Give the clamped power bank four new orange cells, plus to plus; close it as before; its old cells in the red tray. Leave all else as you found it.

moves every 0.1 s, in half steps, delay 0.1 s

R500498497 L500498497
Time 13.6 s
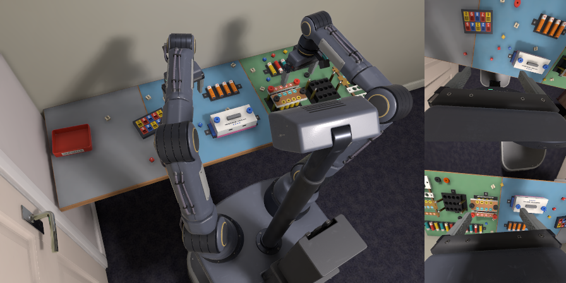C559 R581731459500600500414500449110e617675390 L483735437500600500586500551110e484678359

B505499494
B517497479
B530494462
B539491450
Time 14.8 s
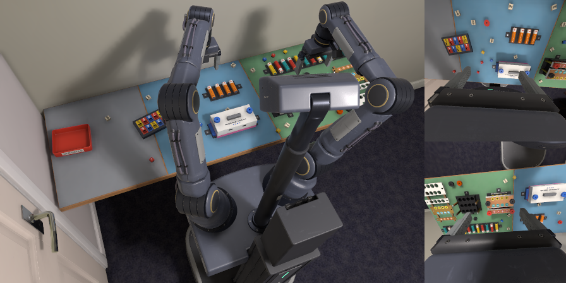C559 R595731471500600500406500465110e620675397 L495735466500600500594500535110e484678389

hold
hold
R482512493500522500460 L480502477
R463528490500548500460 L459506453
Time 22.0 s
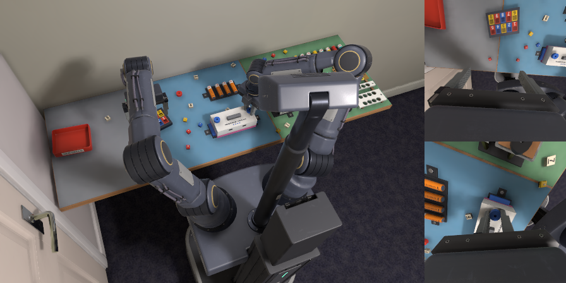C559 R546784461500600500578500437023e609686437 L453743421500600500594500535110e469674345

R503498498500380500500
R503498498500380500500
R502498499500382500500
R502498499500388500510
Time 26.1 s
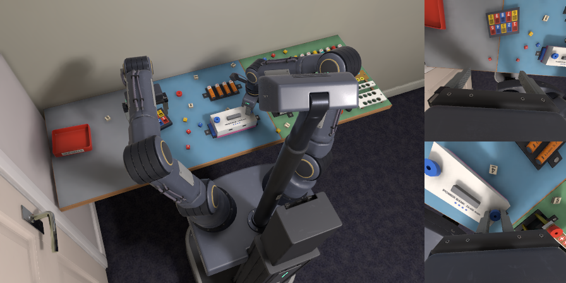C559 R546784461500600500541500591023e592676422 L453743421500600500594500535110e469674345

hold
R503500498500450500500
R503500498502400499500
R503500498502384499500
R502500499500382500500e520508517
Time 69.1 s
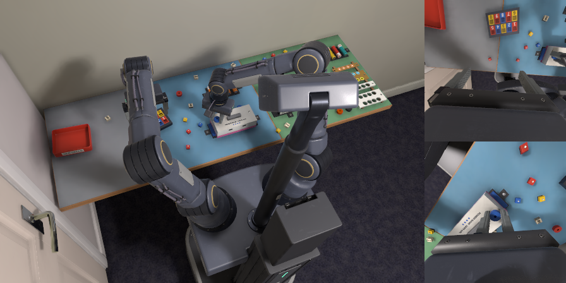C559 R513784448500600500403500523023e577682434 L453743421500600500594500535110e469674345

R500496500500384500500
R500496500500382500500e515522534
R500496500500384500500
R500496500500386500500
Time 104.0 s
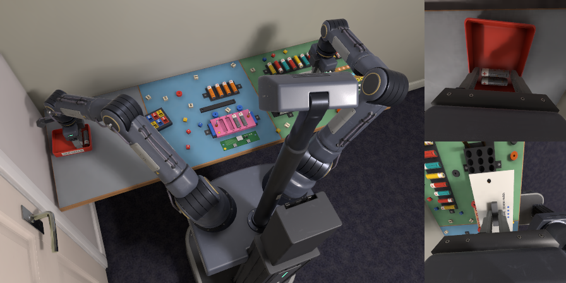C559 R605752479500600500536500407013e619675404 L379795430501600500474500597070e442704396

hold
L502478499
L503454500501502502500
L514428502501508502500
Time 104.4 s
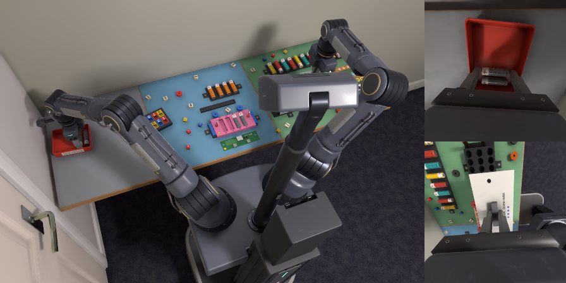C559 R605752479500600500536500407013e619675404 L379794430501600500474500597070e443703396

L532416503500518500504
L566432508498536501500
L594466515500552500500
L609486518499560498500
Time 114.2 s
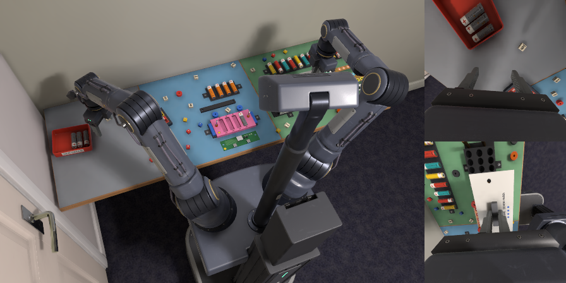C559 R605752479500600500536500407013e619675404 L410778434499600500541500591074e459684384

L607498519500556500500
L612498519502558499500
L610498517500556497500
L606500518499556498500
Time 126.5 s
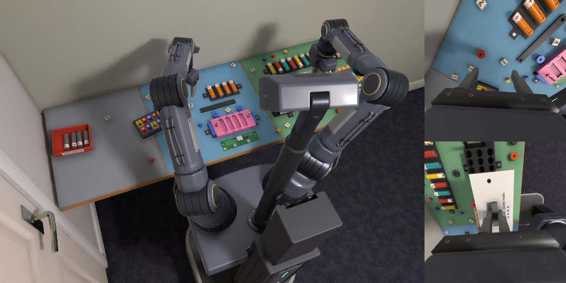C559 R605753479500600500536500407013e619676404 L483778481500600500579500439075e475691407

L597502545500560500500
L590514543502556499500
L580528537502552499500
L551538521500534500500
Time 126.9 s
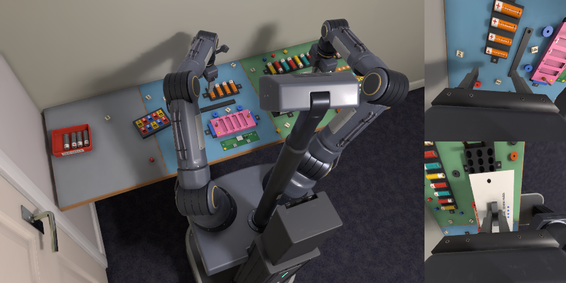C559 R605753479500600500536500407013e619676404 L503780490500600500546500411075e483698416

L522540509500514500500
L506524501502504499500
L502508499
L499498498
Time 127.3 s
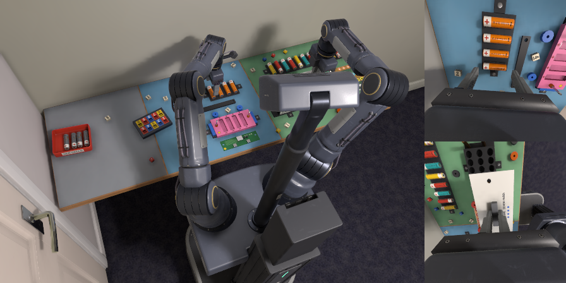C559 R605753479500600500536500407013e619676404 L508787493500600500535500406075e487703422

hold
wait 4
L496498495
hold
hold
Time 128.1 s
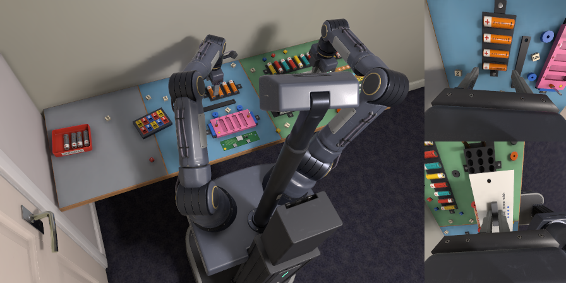C559 R605753479500600500536500407013e619676404 L508787493500600500535500406075e486703421

hold
L499520498
L496540498e506514511
L496542498
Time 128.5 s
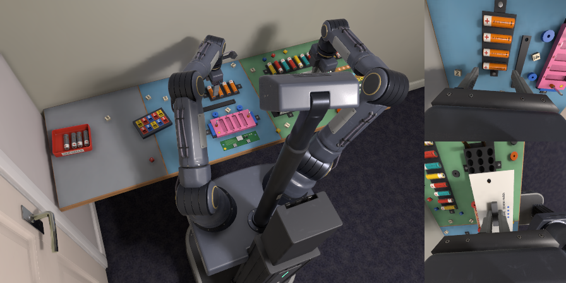C559 R605753479500600500536500407013e619676404 L508788493500600500535500406075e486703422

L500530497
L498518497
L499504498
hold
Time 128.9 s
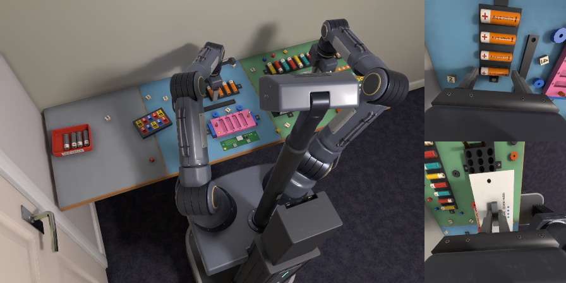C559 R605753479500600500536500407013e619676404 L507796493500600500535500406075e487706423

L500498497500500500475
hold
L499498498
hold
hold
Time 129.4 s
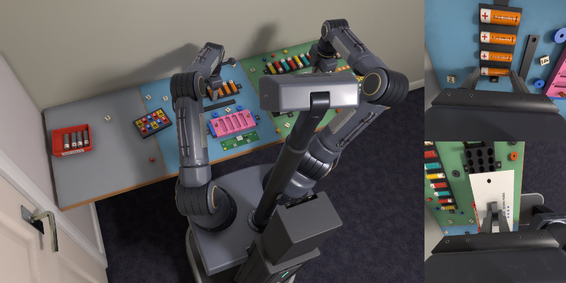C559 R605753479500600500536500407013e619676404 L507796493500600500535500407063e487706423

hold
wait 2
L499478498
L499456496
L501428492
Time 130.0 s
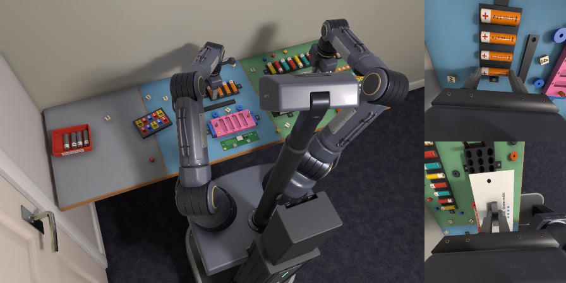C559 R605753479500600500536500407013e619676404 L507794493500600499535500407062e487705423

L504410482
L513422450
L523448420
L528472401
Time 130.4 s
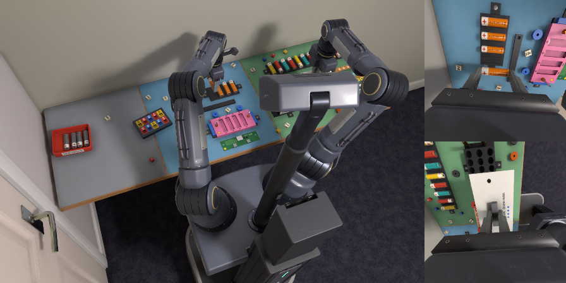C559 R605753479500600500536500407013e619676404 L509777485500600500535500406062e486693412

L529492396
L531500394
L532502393
L527518402
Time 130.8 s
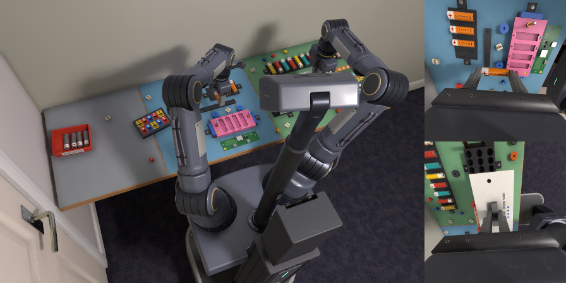C559 R605753479500600500536500407013e619676404 L515775466500600500535500407062e485684401

L523540418
L513560450
L506568481
L499544498
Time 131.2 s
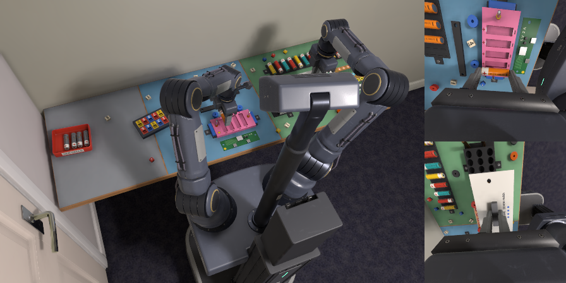C559 R605753479500600500536500407013e619676404 L520783449500600500535500406062e485681395

L499514498
hold
hold
hold
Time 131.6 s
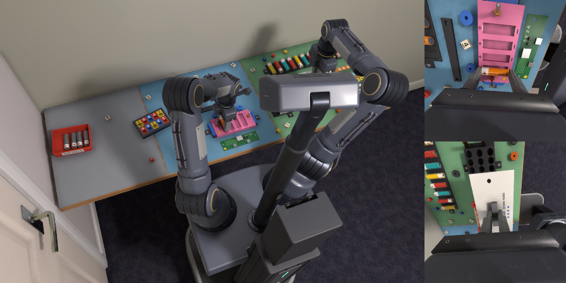C559 R605753479500600500536500407013e619676404 L520789449500600500536500407062e486682398

L496508498
L496516498
L498518497
L498516497
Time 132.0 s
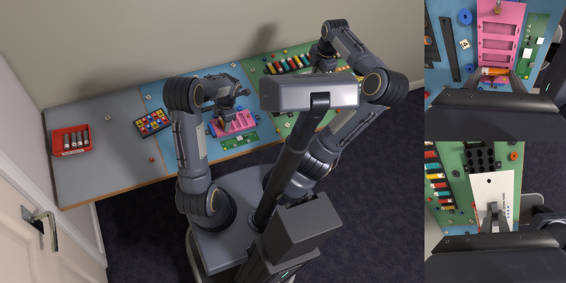C559 R605753479500600500536500407013e619676404 L519791449500600499535500406062e486683399

L498518497
L499520498
L499522498
L499528498
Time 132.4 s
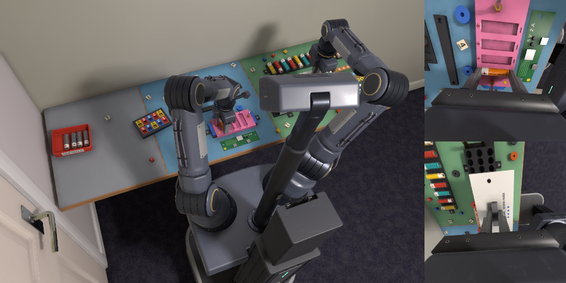C559 R605752479500600500536500407013e619676404 L519794449500600500535500406062e486684400

hold
hold
L499516498500500500512
L499504498
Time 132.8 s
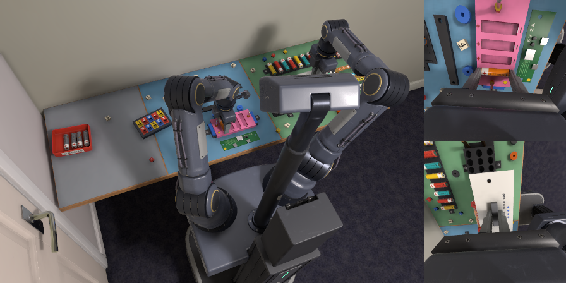C559 R605753479500600500536500407013e619676404 L519794449500600500535500406062e486684401

L499500498
hold
hold
hold
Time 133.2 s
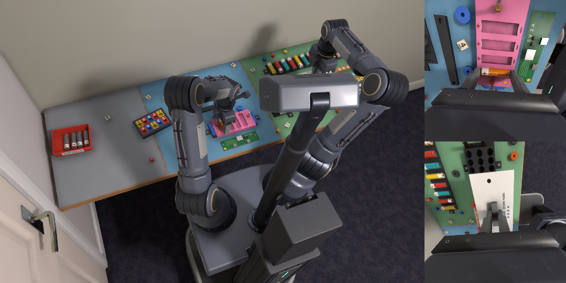C559 R605753479500600500536500407013e619676404 L519794449500600500535500406074e486684400

hold
hold
L499484496
L499468496
L499450498
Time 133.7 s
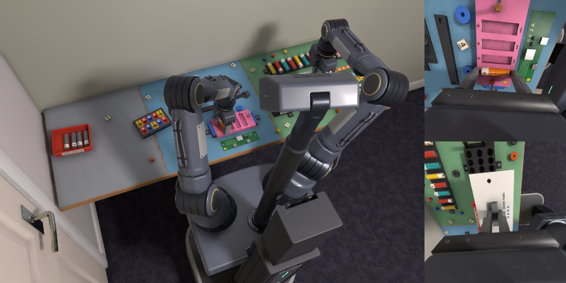C559 R605753479500600500536500407013e619676404 L519793449500600500535500407074e486683400

L499440506
L496442535
L495452569
L491470594
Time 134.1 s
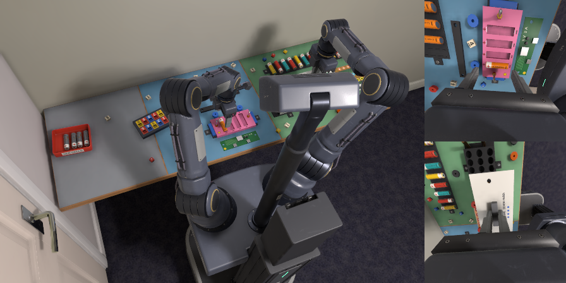C559 R605752479500600500536500407013e619676404 L519781452500600500535500406074e484681396

L489490606
L490500610
L490502610
L491512604
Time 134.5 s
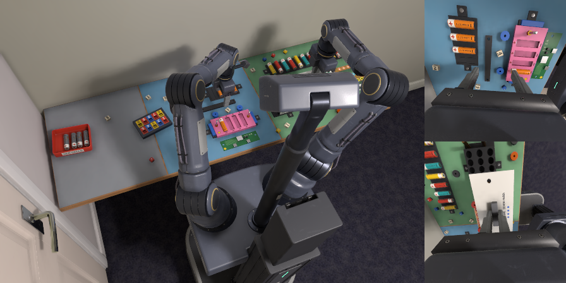C559 R605753479500600500536500407013e619676404 L518777475500600499535499406074e487690409

L491524594
L494538562
L496544531
L499526508
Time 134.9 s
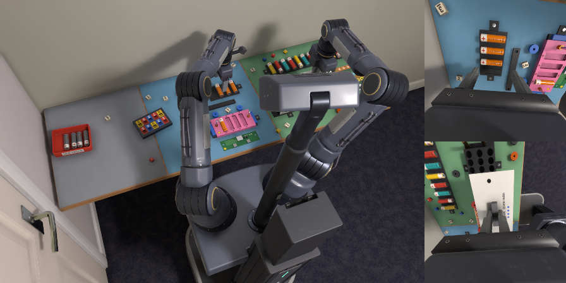C559 R605753479500600500536500407013e619676404 L516783494500600499535499406074e492704423

hold
L499498498
hold
hold
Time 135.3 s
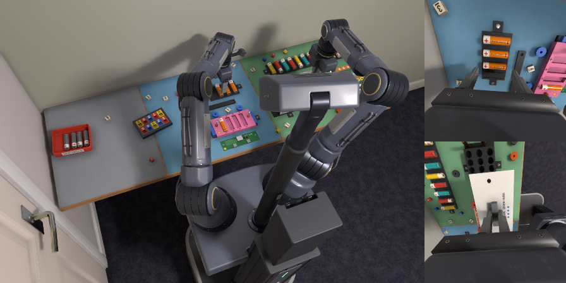C559 R605753479500600500536500407013e619676404 L516786496500600500535500406074e492706424

L499522498
L500542500
L500544500
L499530498
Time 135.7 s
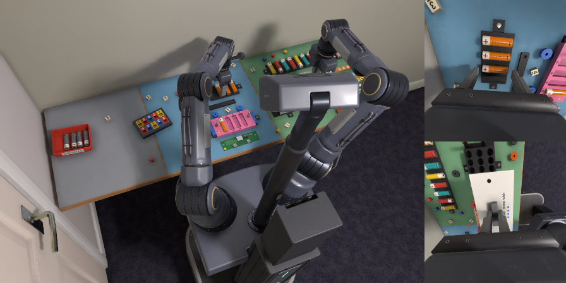C559 R605753479500600500536500407013e619676404 L516792496500600500535500406074e492708425

L498516497
hold
L499498498
L499498498502500499476
hold
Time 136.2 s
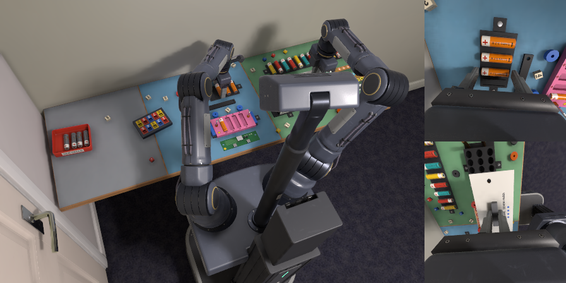C559 R605753479500600500536500407013e619676404 L516795496500600500535500406074e492709426

L500498497500500500500
hold
hold
hold
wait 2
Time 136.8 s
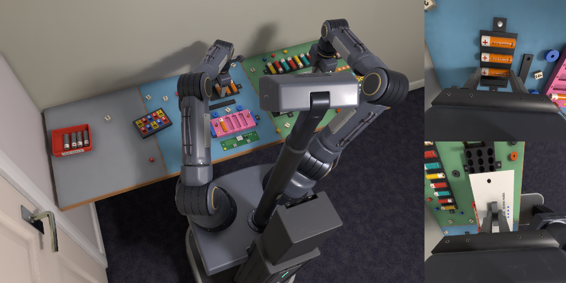C559 R605753479500600500536500407013e619676404 L516795496500600500536500407062e492709426

L499480498
L500456497
L501426492
L503408480
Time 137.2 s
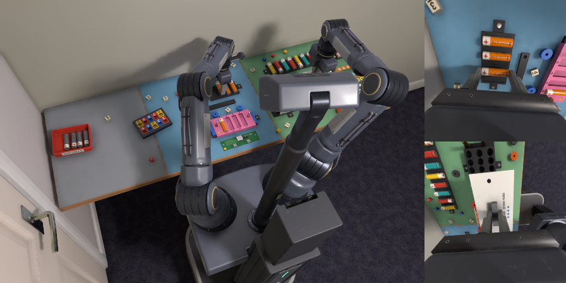C559 R605753479500600500536500407013e619676404 L516789496500600500535500406062e492708425

L510422450
L517448420
L523476400
L525490394
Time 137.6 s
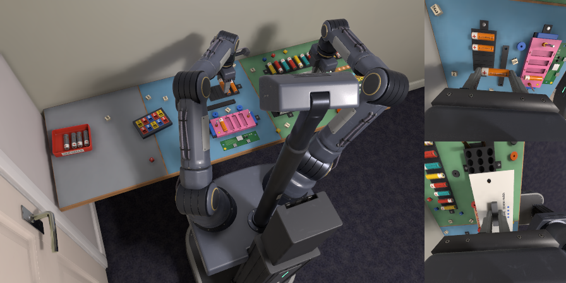C559 R605753479500600500536500407013e619676404 L519775484500600501535501406062e491696416

L524498392
L524502392
L524520402
L520540417
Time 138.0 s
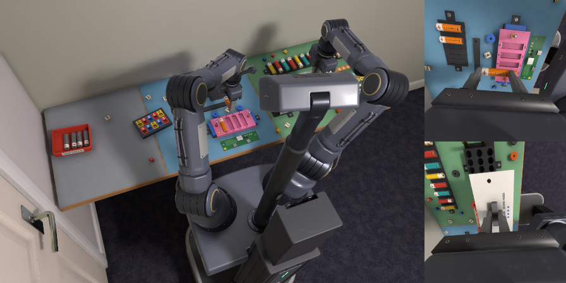C559 R605753479500600500536500407013e619676404 L525776461500600501535501406062e488684401

L510558450
L501564482
L499546496e513510520
hold
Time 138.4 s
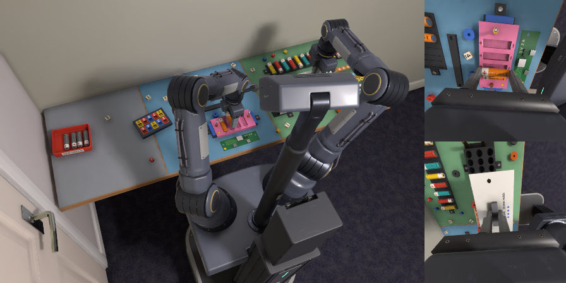C559 R605753479500600500536500407013e619676404 L526788452500600500535500406062e489683400

hold
hold
hold
L500506500
L500514500
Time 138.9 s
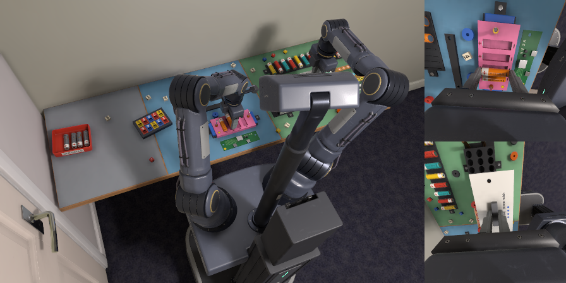C559 R605753479500600500536500407013e619676404 L527789452500600500535500406062e490683400

L499518498
L498518497
L498518497
L499518498
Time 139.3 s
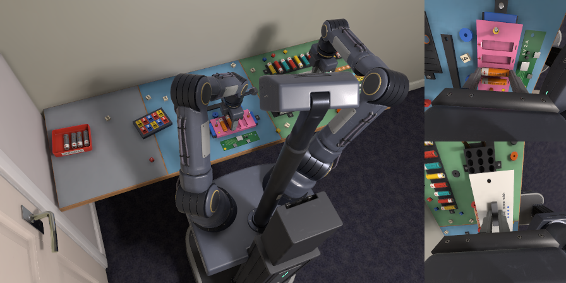C559 R605753479500600500536500407013e619676404 L527792452500600500535500406062e491684403

L498524497
L499526498
L499528498
hold
